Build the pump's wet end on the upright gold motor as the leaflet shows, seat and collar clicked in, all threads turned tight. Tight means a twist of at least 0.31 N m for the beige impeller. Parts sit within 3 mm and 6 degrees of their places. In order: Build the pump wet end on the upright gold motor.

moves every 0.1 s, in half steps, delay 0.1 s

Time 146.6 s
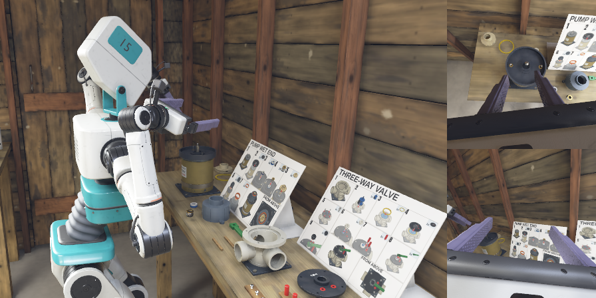C514 R484546542552507585579533449128e459615477 L450572691553583517553483417057e348539707

L471496553486486489500e458562523
L474504547483490489500e465568525
L479510541481492488500e472576526
L485516533481496488500e485580527
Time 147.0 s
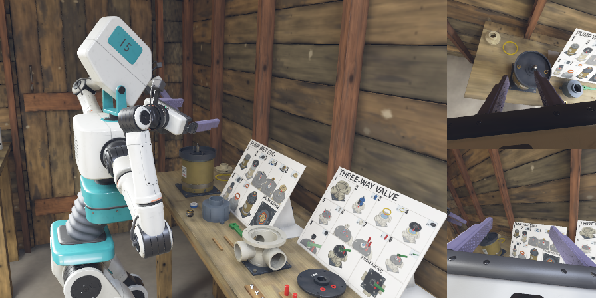C514 R484546542552507585579533449128e459615477 L445573701560579510556467424057e341555713

L493522521481500490500e496582530
L503526508483506492500e510578530
L514526497484510493500e524572529
L521526484486514495500e540566530
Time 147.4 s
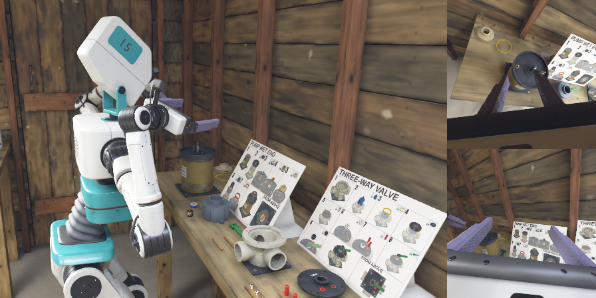C514 R483545542552507585579533449128e459615477 L445578704566575497550453427057e343573720

L529524473489518495500e550562529
Re500502500 L536520460491522497500e563554527
L539518448496526499500e574544527
L546512436500530497500e588534524
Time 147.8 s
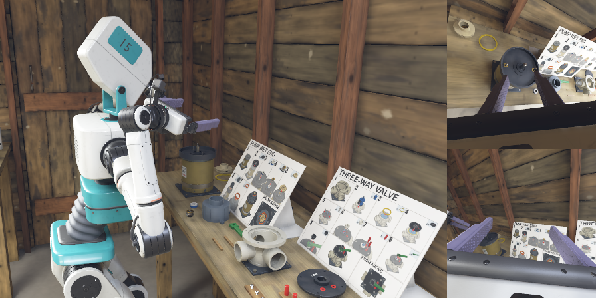C514 R483545542552507585579533449128e459615477 L452582695566573481537447424057e356585725

L544510431506530500500e591516518
L538504429510530501500e591502513
L536500426513530501500e591488507
L533500426516528501500e585480502
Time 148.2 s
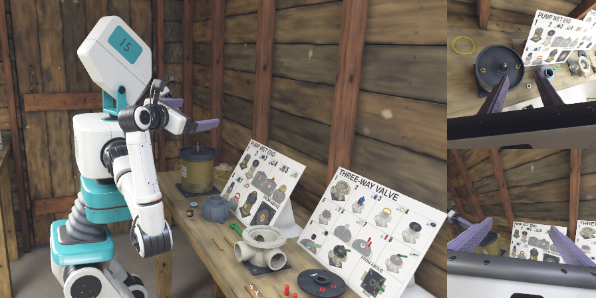C514 R484546542552507585579533449128e459615477 L461584680560575471518453414057e377586728

Re501500501 L526500430520526500500e579472496
L522500435521526501500e571462490
L519500440524524501500e569458486
L515500447524520501500e561456483
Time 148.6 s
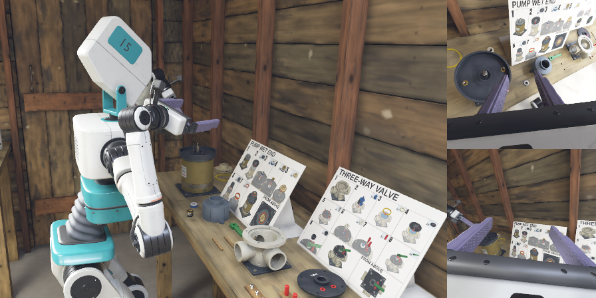C514 R484545542552507585579533449128e459615477 L467584665553580474501468405057e393578726

L509502453524516501500e551456482
L508502460524514501500e544456481
L507502467523512500500e536458480
L505502474520510500500e527460481
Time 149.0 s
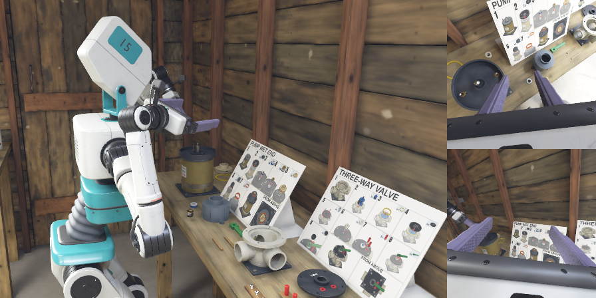C514 R484546542552507585579533449128e459615477 L469584656550585484491486401057e404569722

L503502480518508501500e522464483
L503502486516506501500e518472484
L503502489511506500500e511480489
L501500493507504498500
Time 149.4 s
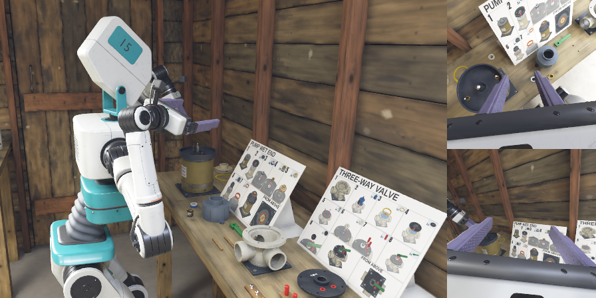C514 R484546542552507585579533449128e459615477 L469585653549587492486498401057e408562719

hold
hold
L503532491500500500491
L507564484
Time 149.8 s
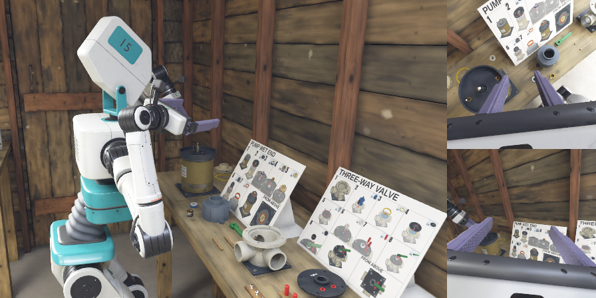C514 R483545542552507585579533449128e459615477 L470587652550587493485500401057e408562718

L508586480500500503500
L508596477
L508600477
L508600477501500501500
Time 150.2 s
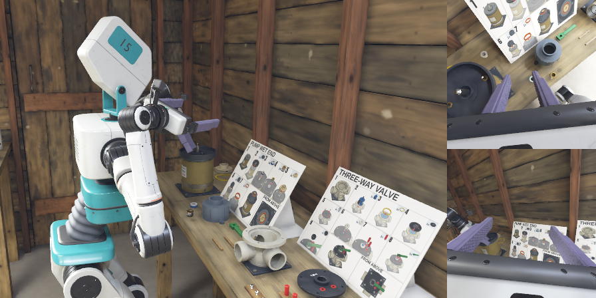C514 R484545542552507585579533449128e459615477 L472608647548587493485500401048e412571719

L507600476500500503500e521540495
L508600477
L507600479
L507598479500500503500
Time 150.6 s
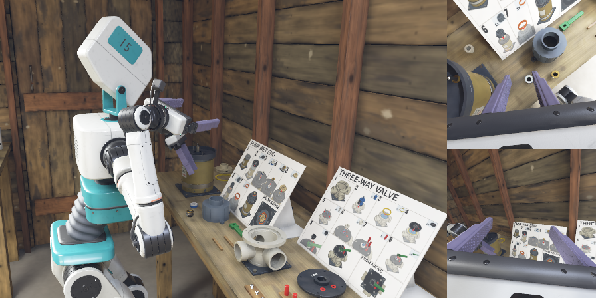C514 R484545542552507585579533449128e459615477 L473630642547588493485500401048e417581717

L507586482
L505574486
L503558489
L503544491
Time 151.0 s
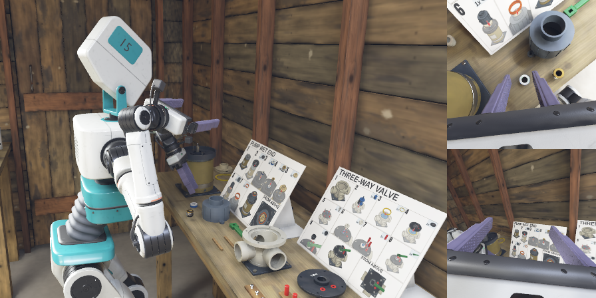C514 R484545542552507585579533449128e459615477 L475647639546589493486500401048e421591715

L501524496
L500508500
hold
hold
L504518499e501504499
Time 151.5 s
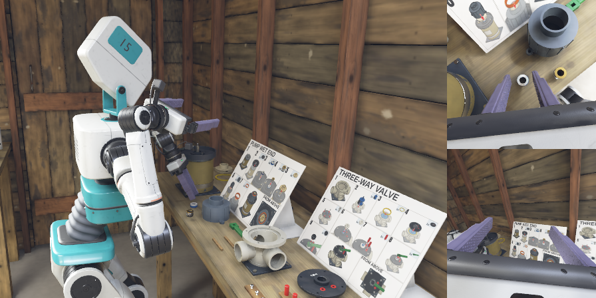C514 R484545542552507585579533449128e459615477 L475650638546588493486500401048e421594714

L510534498e503508497
L508534497e503518494
L503526500e499514499
L500516500500502500500e497508500
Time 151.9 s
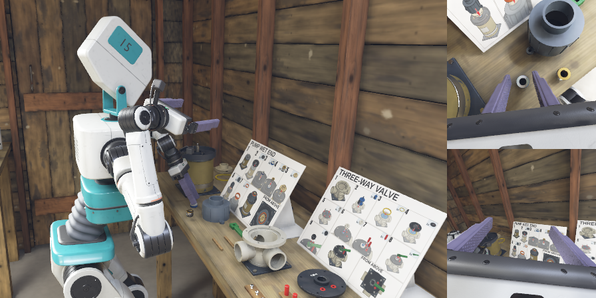C514 R484545542552507585579533449128e459615477 L476656638546589493486500401048e421596714

hold
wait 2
L500500500500500500460
L500500500500500500460
L500500500500500500460
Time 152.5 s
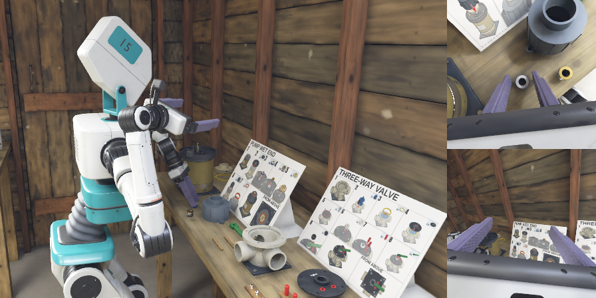C514 R484545542552507585579533449128e459615477 L476657638546589493485500401048e421597714

hold
L500500500500500500460
L500500500500500500490
L500482497500498500490
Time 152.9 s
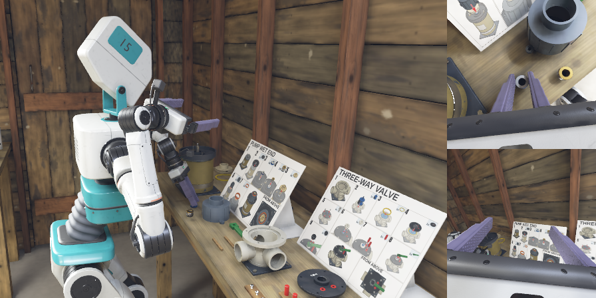C514 R484545542552507585579533449128e459615477 L476658638546589493485500401029e421597714

L500450494500498500490
L500420492500498500500
L500402489500496500500
L501396490501494501500
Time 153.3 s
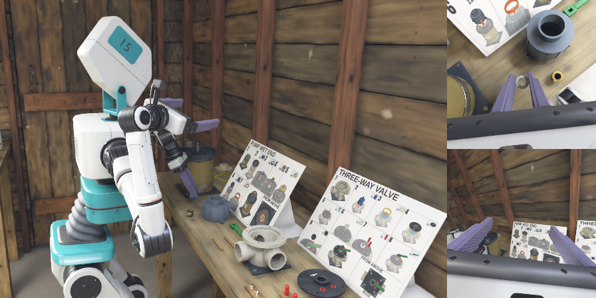C514 R484545542552507585579533449128e459615477 L476642636546588494487500401029e424589713

L501394496501494501500e517432488
L500394506500494500500e503432494
L499396516e490442502
L500400531500496500500e479448507
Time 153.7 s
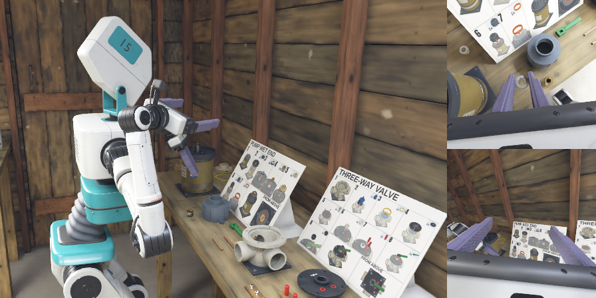C514 R484545542552507585579533449128e459615477 L476619637546589496491500400029e425575711

L502406547500494500500
L504416562500494500500
L503430578500494500500
L501446590501494501500
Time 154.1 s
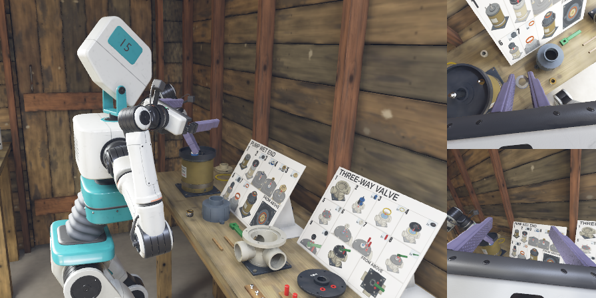C514 R484545542552507585579533449128e459615477 L476600650546589497495500400029e416568716

L502462599501494501500
L503478603500494500500
L503492606501494499500
L502504602501494499500
